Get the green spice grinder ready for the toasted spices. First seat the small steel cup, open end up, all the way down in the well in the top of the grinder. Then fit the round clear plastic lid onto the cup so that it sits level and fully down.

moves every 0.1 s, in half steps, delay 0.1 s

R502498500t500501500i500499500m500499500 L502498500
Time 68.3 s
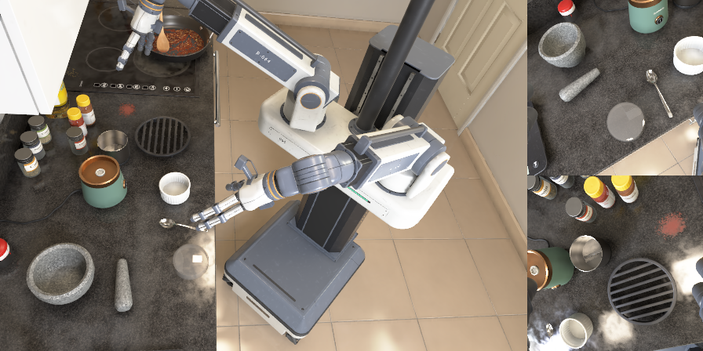C552 R431685493466592482524527593126t500425646i512574647m488574647e475640501 L498690378428568511541529586126t500575645i512426647m488426647e561656385

R498504488502498500500t500509500i500491500m500491500
R491512471504494501500t500510502i500497501m500497501
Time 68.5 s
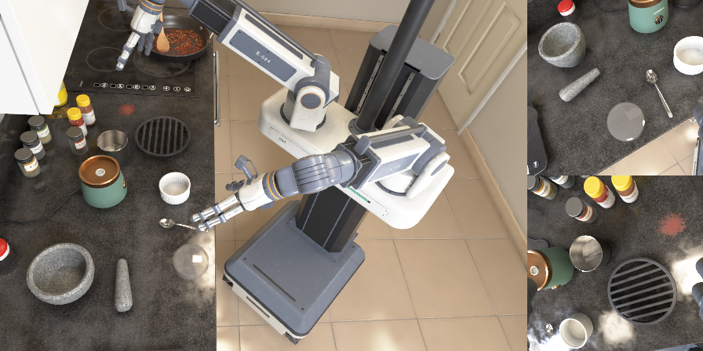C552 R431686493466592482524527593126t500426646i512573647m488573647e475640501 L498689378428568511541529586126t500575645i512426647m488426647e561656385

R483524450508486501500t500516504i500488503m500488503
R478538433513480502500t500502499i500497499m500497499
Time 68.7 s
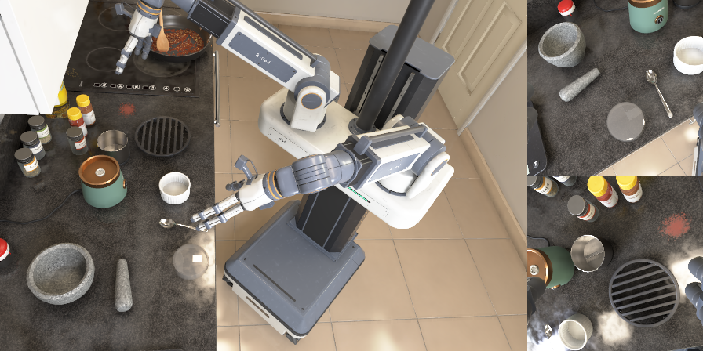C552 R430687490466592483521525594118t500433647i512569647m488569647e474641498 L498690378428568511541529586126t500575645i512426647m488426647e561656385

R474548423516474501500i500498499m500498499
R474556421518472501500t500496497i500501498m500501498
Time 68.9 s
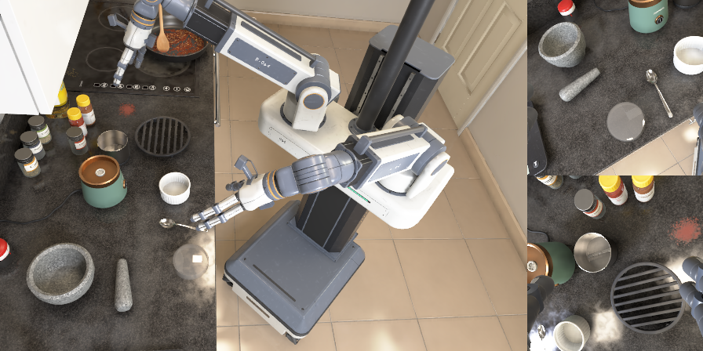C552 R427692482467593485513521597108t500438648i512563648m488563648e471644492 L498690378428568511541529586126t500575645i512426647m488426647e561656385

R474562425519470503500t500500499i500499499m500499499
R475570431519468503500t500509502i500492501m500492501
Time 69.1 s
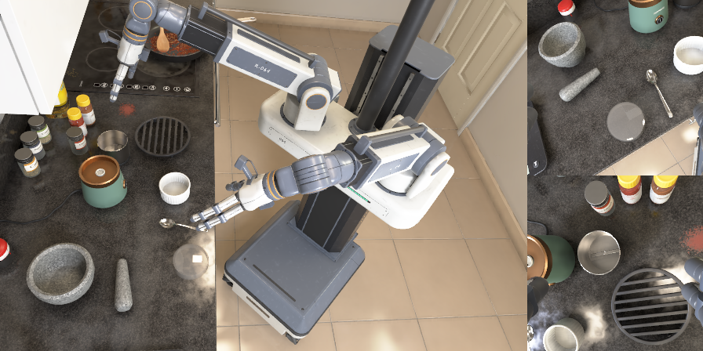C552 R424698474469594488503514599112t500435646i512565647m488565647e468648484 L498690378428568511541529586126t500575645i512426647m488426647e561656385

R479574441516470501500t500525502i500480502m500480502
R483576450514476501500t500505501i500497501m500497501
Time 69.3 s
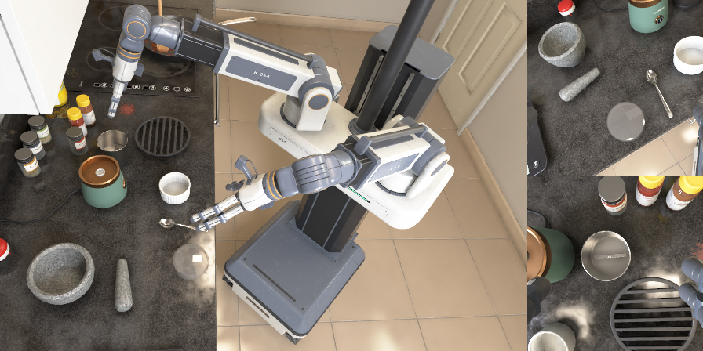C552 R422706468469595491491507599104t500440647i512560647m488560647e465654477 L498690378428568511541529586126t500575645i512426647m488426647e561656385

R489566463511484502500t500493498i500505499m500505499
R496552476506490501500
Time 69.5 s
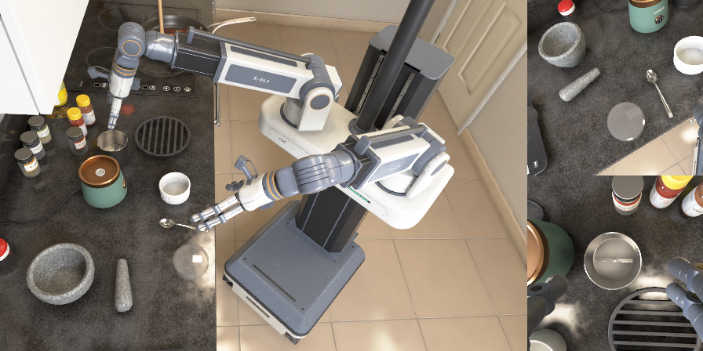C552 R420714463470595493483502599087t500449648i512553649m488553649e463660472 L498690378428568511541529586126t500575645i512426647m488426647e561656385

R498530490502496502500
hold
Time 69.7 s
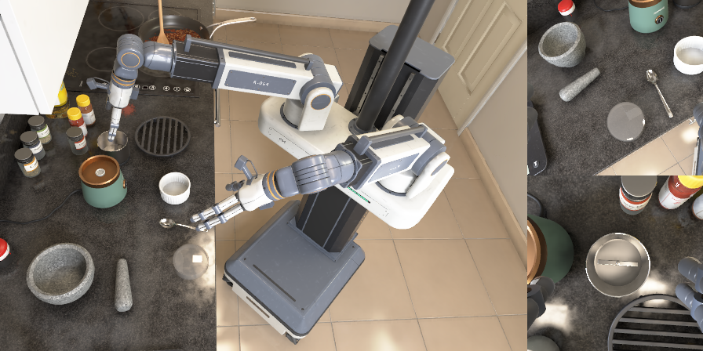C552 R419720461470595494481500598106t500438646i512561647m488561647e462666468 L498690378428568511541529586126t500575645i512426647m488426647e561656385

R502500500
hold
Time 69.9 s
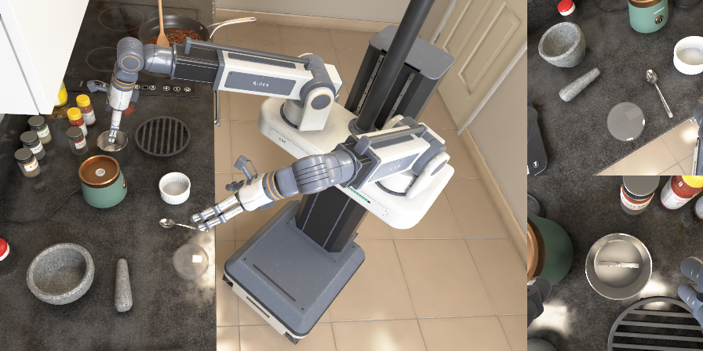C552 R419720461469595494481500598107t500437646i512562647m488562647e462666468 L498690378428568511541529586126t500575645i512426647m488426647e561656385

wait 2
R502496502
R504494501
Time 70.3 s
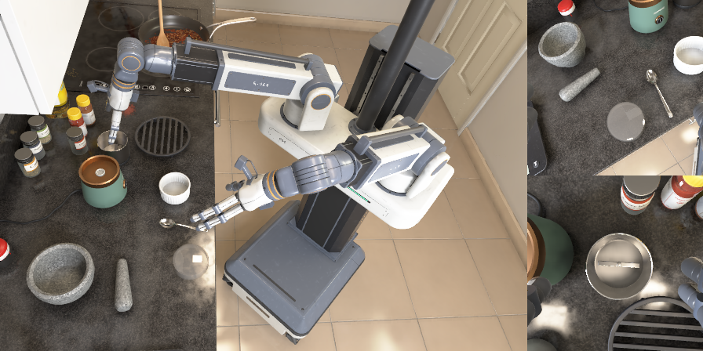C552 R419720461469595494481500598107t500437645i512562647m488562647e463667468 L498690378428568511541529586126t500575645i512426647m488426647e561656385

hold
hold
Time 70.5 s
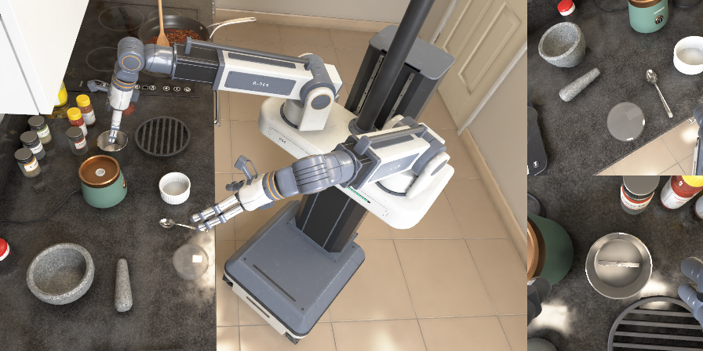C552 R420720461469595494481500598107t500437645i512562647m488562647e463666468 L498690378428568511541529586126t500575645i512426647m488426647e561656385

hold
R500512502
R498528502
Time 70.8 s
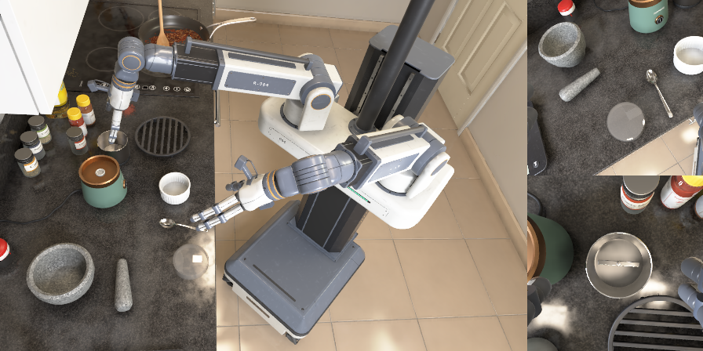C552 R420720461469595494481500598107t500437645i512562647m488562647e463666468 L498690378428568511541529586126t500575645i512426647m488426647e561656385

R496544503
R496550503
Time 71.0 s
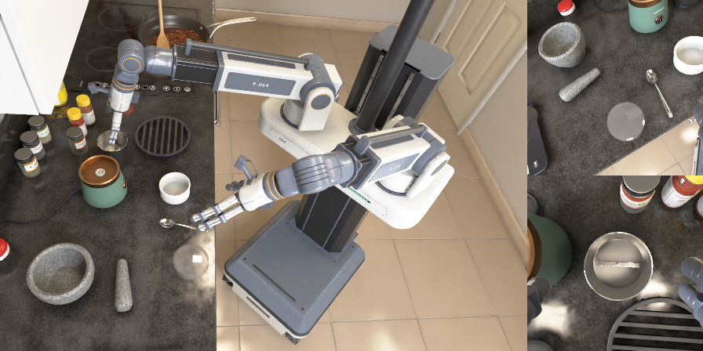C552 R419723461469595494481500598107t500437645i512562647m488562647e463669469 L498690378428568511541529586126t500575645i512426647m488426647e561656385

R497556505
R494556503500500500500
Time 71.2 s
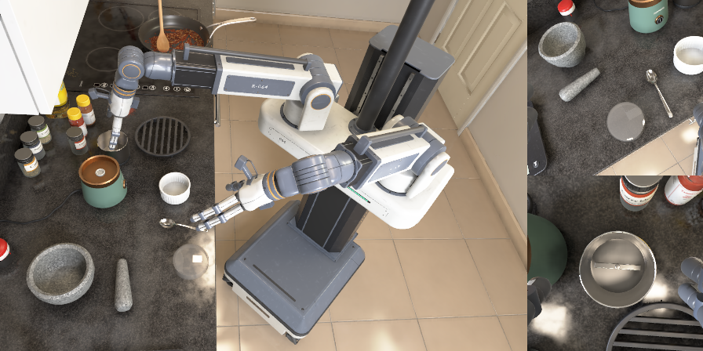C552 R419728461469595494481500598107t500437645i512562647m488562647e462673469 L498690378428568511541529586126t500575645i512426647m488426647e561656385

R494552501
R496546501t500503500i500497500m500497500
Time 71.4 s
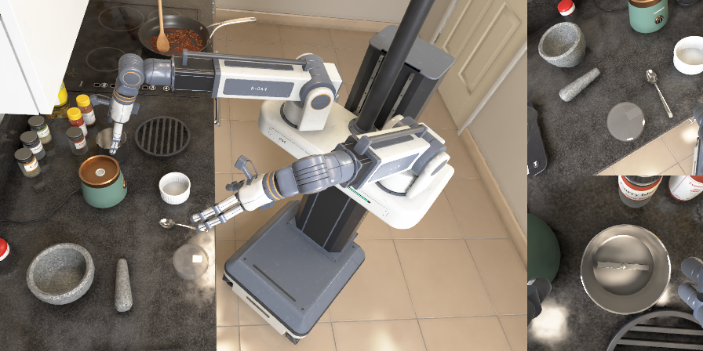C552 R418734462469595494481500598107t500437645i512562647m488562647e461678469 L498690378428568511541529586126t500575645i512426647m488426647e561656385

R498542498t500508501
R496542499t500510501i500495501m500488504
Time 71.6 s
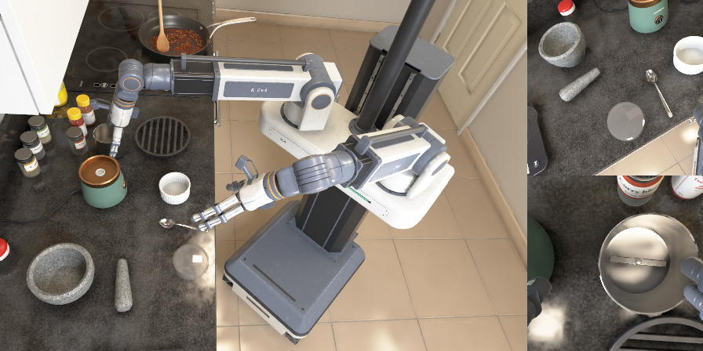C552 R418737462469595496481498598110t500438645i512561647m488568644e461680468 L499689378428568511541529586126t500575645i512426647m488426647e561656385

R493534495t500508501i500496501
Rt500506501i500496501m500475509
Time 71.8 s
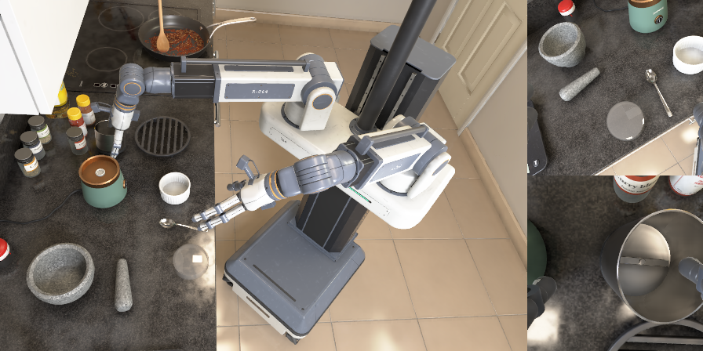C552 R418740463469595499482495598108t500445646i512558647m488582638e461683467 L499689378428568511541530586126t500575645i512426647m488426647e561656385

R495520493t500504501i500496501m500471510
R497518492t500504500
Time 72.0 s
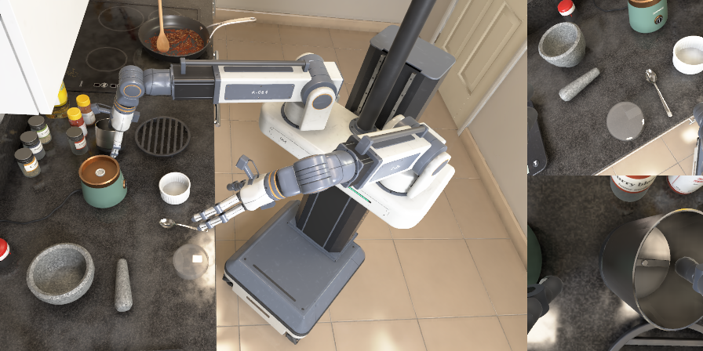C552 R417740463468595500482494598106t500447647i512557648m488584638e461683467 L499689378428568511541530586126t500575645i512426647m488426647e561656385

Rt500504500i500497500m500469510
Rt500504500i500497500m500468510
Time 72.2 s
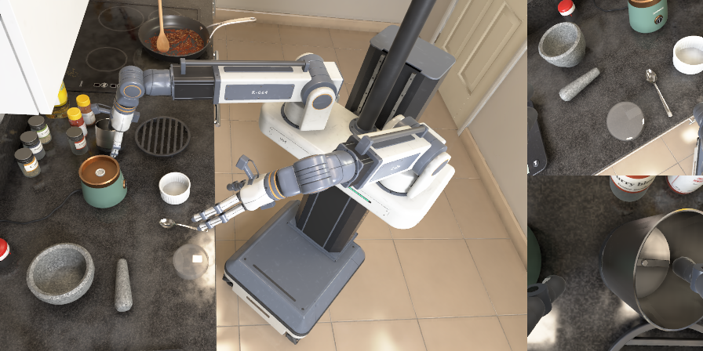C552 R417741463468595500482494598102t500450647i512554648m488584638e461683467 L499689378428568511541530586126t500575645i512426647m488426647e561656385

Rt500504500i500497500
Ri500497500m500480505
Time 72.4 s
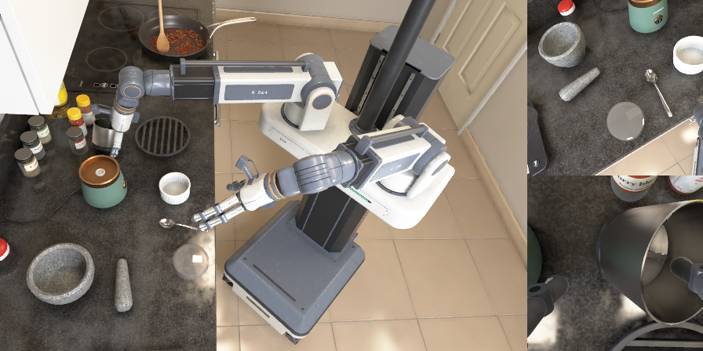C552 R417742462469595499482496598093t500452647i512553648m488571643e461684467 L499689378428568511541529586126t500575645i512426647m488426647e561656385

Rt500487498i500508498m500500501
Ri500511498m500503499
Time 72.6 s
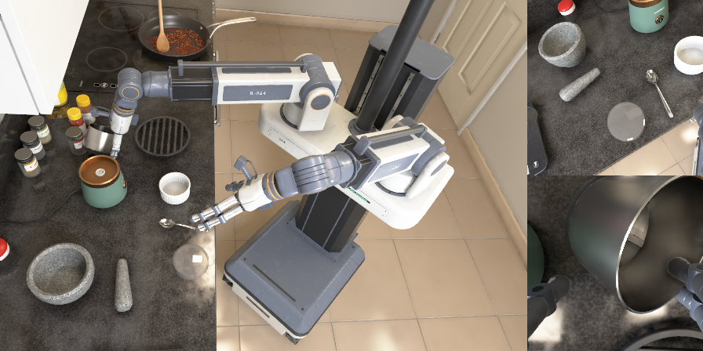C552 R417743461469595496481499598082t500454647i512550648m488556647e460685468 L498690378428568511541529586126t500575645i512426647m488426647e561656385

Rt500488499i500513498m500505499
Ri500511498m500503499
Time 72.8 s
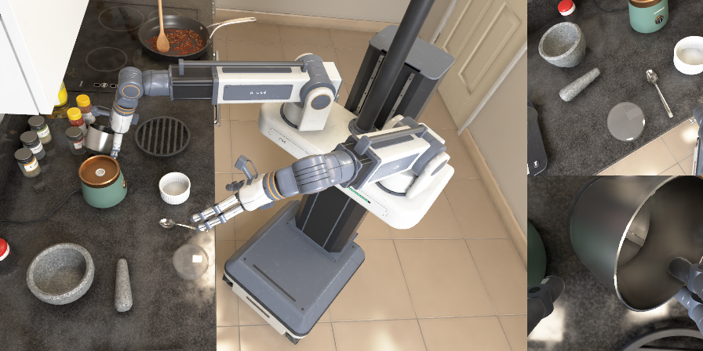C552 R417743461469595494481500598094t500445646i512553647m488558647e460685469 L498689378428568511541529586126t500575645i512426647m488426647e561656385

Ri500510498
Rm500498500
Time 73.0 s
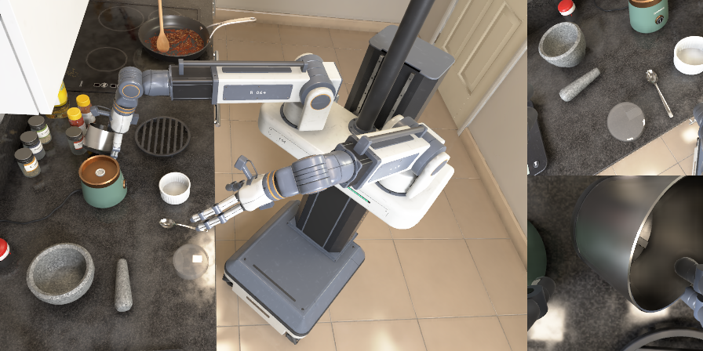C552 R417743461469595494480500598102t500440646i512557647m488562646e460685469 L498689378428568511541529586126t500575645i512426647m488426647e561656385

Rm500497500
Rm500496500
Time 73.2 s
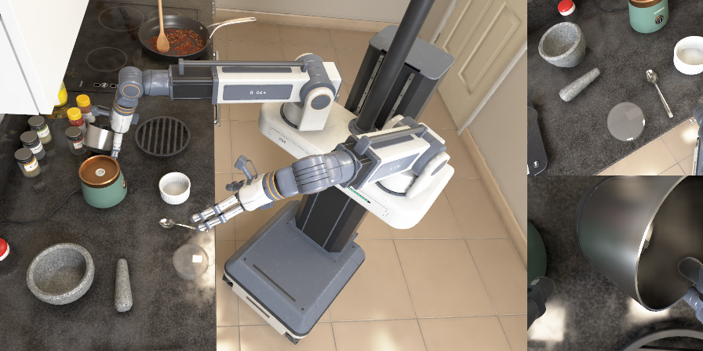C552 R417743461469595494480500598104t500440646i512560646m488563646e460685469 L498689378428568511541529586126t500575645i512426647m488426647e561656385

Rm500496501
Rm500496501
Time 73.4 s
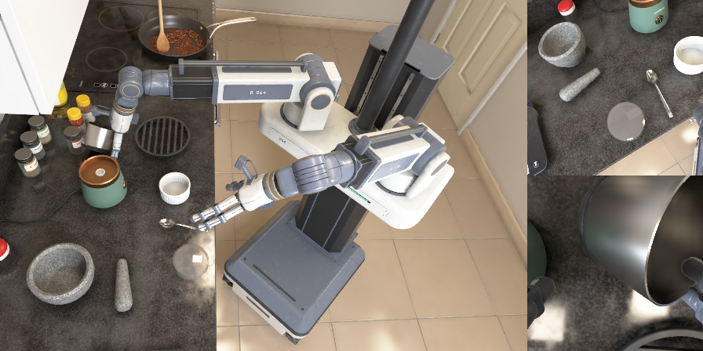C552 R417743461469595494480500598104t500440646i512562646m488561646e460685469 L498690378428568511541529586126t500575645i512426647m488426647e561656385

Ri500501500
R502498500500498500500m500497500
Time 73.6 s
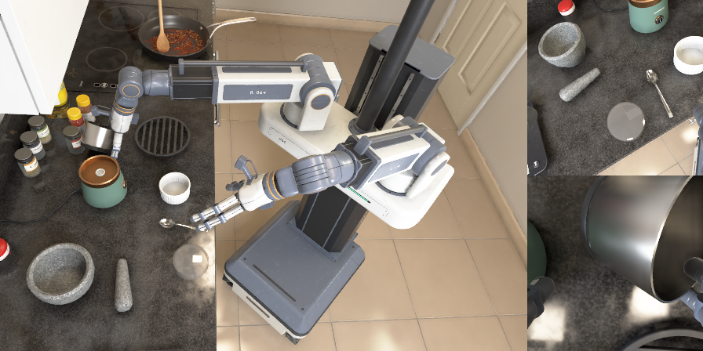C552 R417743461469595494481500598104t500440646i512563646m488560646e460685469 L498690378428568511541529586126t500575645i512426647m488426647e561656385

R504496497500492500500i500499500m500497500
R505494495500484500500
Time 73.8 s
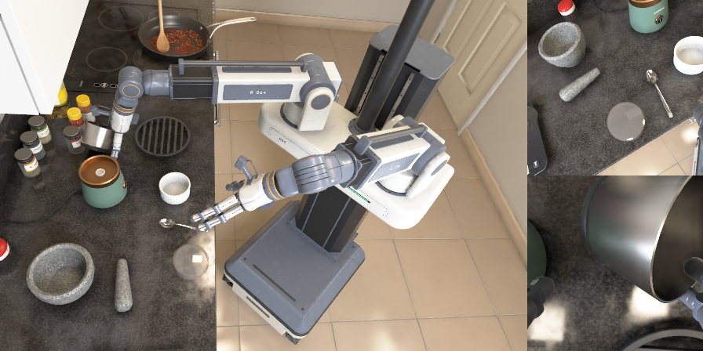C552 R417743461469595494480500598104t500440646i512563646m488559646e460685469 L498690378428568511541529586126t500575645i512426647m488426647e561656385

R507492493500480500500i500498501
R509492492500476500500i500498501
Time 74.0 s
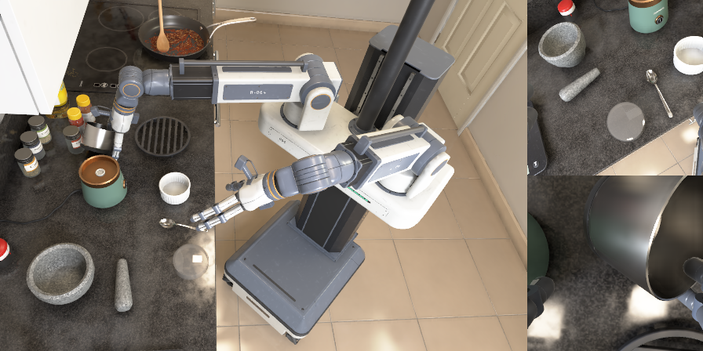C552 R417742461470595492473500596103t500440646i512562646m488558646e461684469 L498690378428568511541529586126t500575645i512426647m488426647e561656385

R511490492500474500500i500497501m500501501
R511490494500472500500m500502500
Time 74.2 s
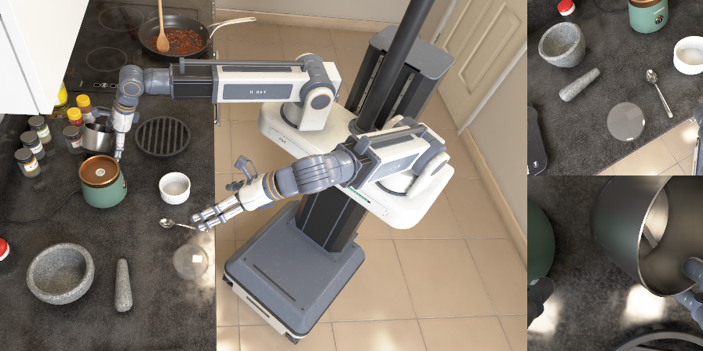C552 R418742460470595490467500594102t500440646i512562646m488557646e461684470 L498690378428568511541529586126t500575645i512426647m488426647e561656385

R511492492500472498500i500498500
R509494492500470498500
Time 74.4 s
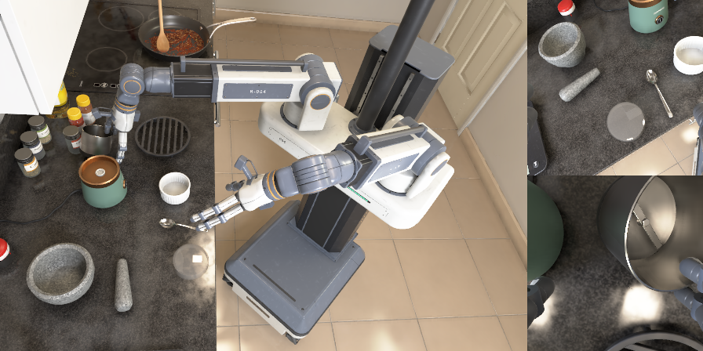C552 R419741459471595487458500591102t500440646i512560647m488558647e461683470 L498690378428568511541529586126t500575645i512426647m488426647e561656385

R509494492500470500500i500499500
R507494495500472500500
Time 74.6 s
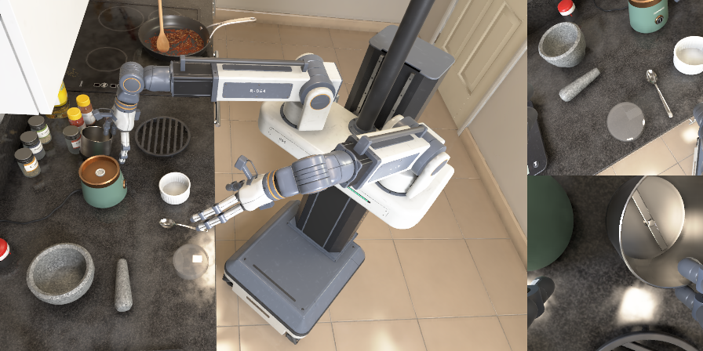C552 R420741458474595484449500586101t500440646i512559647m488559647e461683471 L498690378428568511541529586126t500575645i512426647m488426647e561656385

R507494493498476500500
R503496491498484500500
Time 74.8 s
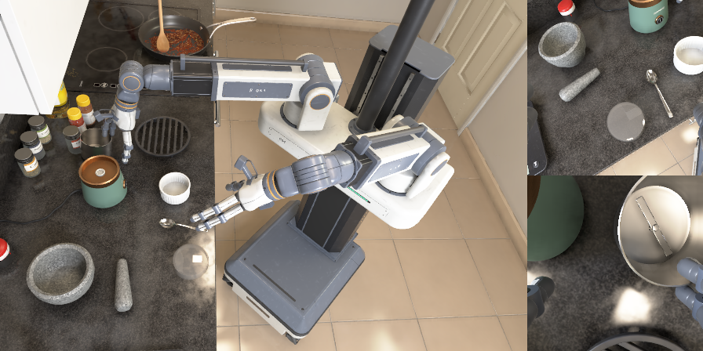C552 R420740457476595481438500579101t500440646i512558647m488559646e460682472 L498690378428568511541529586126t500575645i512426647m488426647e561656385

R500498490500492500500
R498498488
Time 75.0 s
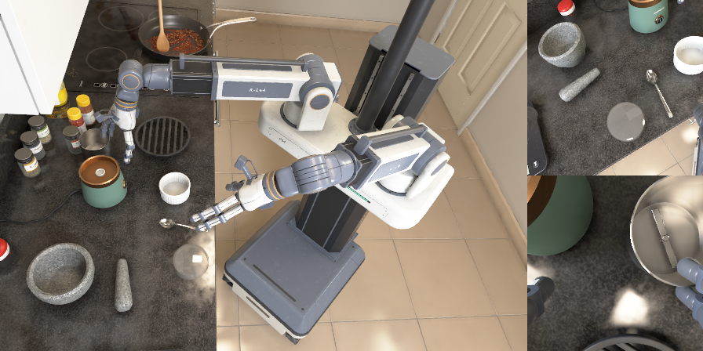C552 R421740456476595480435500576102t500440646i512558647m488559646e460682472 L498690378428568511541529586126t500575645i512426647m488426647e561656385

R498498488i500501500
R498498490
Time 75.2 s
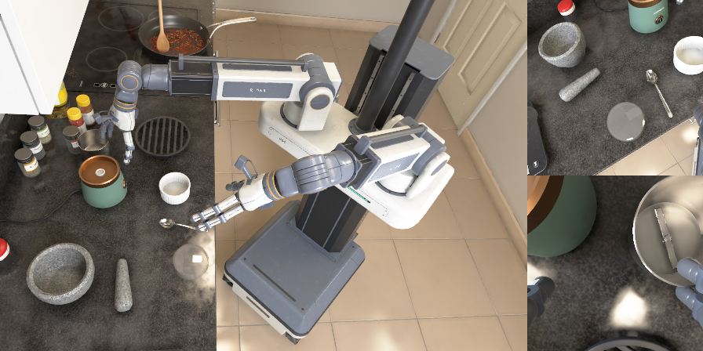C552 R420740455477595480434500575102t500440646i512558647m488559646e459682470 L498690378428568511541529586126t500575645i512426647m488426647e561656385

hold
hold
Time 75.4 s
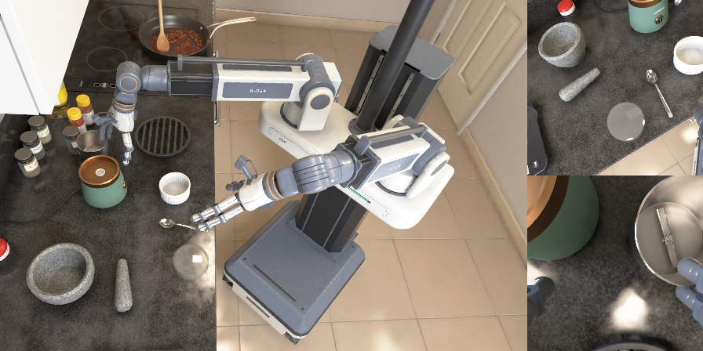C552 R420740454477595480434500575102t500440646i512559647m488559646e459682470 L498690378428568511541529586126t500575645i512426647m488426647e561656385

hold
R502478502
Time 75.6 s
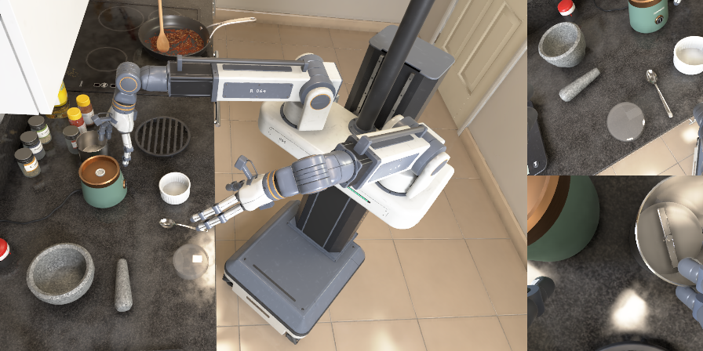C552 R420740454477595480434500575102t500440646i512559647m488559646e459682470 L498690378428568511541529586126t500575645i512426647m488426647e561656385

R504456501m500499501
R505434503500504500500
